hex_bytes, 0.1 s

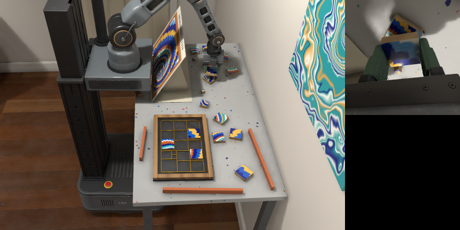R 208 1123 1415, 0 100 0, 99 0 -12, 51. Base. Camera 2007, 1 71 70, 100 -1 0

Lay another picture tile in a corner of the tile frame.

6AA7BB7F57FC7F67DB868800800800
